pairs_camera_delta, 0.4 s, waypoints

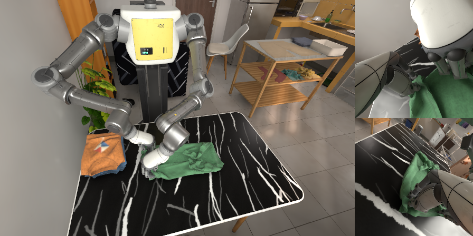R -153 161 831, -8 74 67, 100 2 9, 0, tips 17 42 134, 26 55 136, 5 55 135, -12 51 131. L -117 238 748, -7 74 67, 89 -26 38, 1, tips 16 -37 135, 26 -53 135, 7 -55 136, -11 -52 131. Base. Camera 1461, 4 -74 -67

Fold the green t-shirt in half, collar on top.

R: position x=+12 y=-16 z=-12 rotation rx=-0.5 ry=-0.1 rz=+1.5 thumb thumb_x=+7 thumb_y=+45 thumb_z=-26 index index_x=-9 index_y=-28 index_z=-15 middle middle_x=+0 middle_y=-13 middle_z=-7 ring ring_x=+0 ring_y=+0 ring_z=+0 | L: position x=+8 y=-16 z=-13 rotation rx=-0.1 ry=-0.7 rz=+1.4 grip=-1 thumb thumb_x=+7 thumb_y=-47 thumb_z=-26 index index_x=-8 index_y=+26 index_z=-14 middle middle_x=-2 middle_y=+16 middle_z=-9 ring ring_x=+0 ring_y=+0 ring_z=+0 | base forward=+0 left=+0 turn_left=+0.0
